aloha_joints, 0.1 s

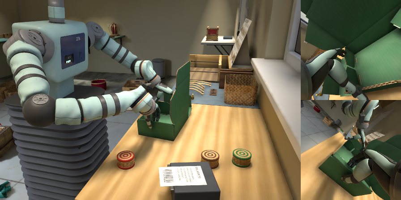R joints 48 51 -49 97 114 -56 -33, 477 -100 862, 4 25 -97, 15 96 25, 32, tips 13 14 104, 18 57 104, 4 59 105. L joints 49 31 -51 109 55 -120 117, 492 90 857, 3 1 -100, -98 -21 -3, 81, tips 12 28 92, 18 -109 90, 3 -108 92. Torso joints 246. Base. Camera 702 -930 1279, -25 90 -35, 96 26 -2
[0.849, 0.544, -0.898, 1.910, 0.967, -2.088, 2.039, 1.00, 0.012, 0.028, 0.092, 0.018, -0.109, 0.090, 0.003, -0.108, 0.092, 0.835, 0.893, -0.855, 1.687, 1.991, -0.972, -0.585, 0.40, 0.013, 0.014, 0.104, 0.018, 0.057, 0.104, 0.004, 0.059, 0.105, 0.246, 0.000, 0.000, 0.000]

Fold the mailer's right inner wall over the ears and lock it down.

[0.848, 0.542, -0.900, 1.895, 0.970, -2.078, 2.034, 1.00, 0.013, 0.026, 0.094, 0.018, -0.105, 0.092, 0.004, -0.107, 0.093, 0.914, 0.895, -0.932, 1.687, 1.919, -1.021, -0.451, 0.19, 0.013, 0.021, 0.104, 0.018, 0.052, 0.104, 0.004, 0.055, 0.105, 0.246, 0.000, 0.000, 0.000]
